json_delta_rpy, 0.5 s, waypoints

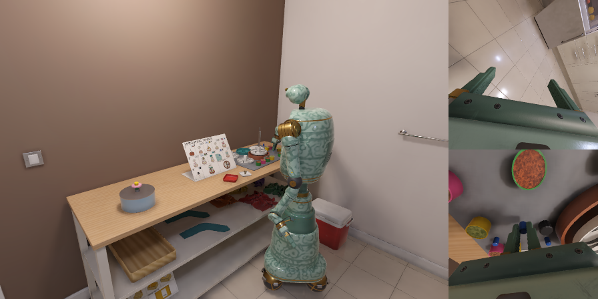R 409 -503 914, 25 -4 -97, 14 99 -1, 15. L -77 325 589, -75 26 -60, -18 80 57, 110. Base. Camera -395 1623 1621, 52 -80 -30, -84 -54 0

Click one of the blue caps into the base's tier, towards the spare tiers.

{"right": {"position": {"x": 19.7, "y": 177.6, "z": 75.7}, "rotation": {"roll": -0.1, "pitch": -0.2, "yaw": -29.7}, "grip": 0.00}, "left": {"position": {"x": 0.1, "y": 0.1, "z": 0.0}}}
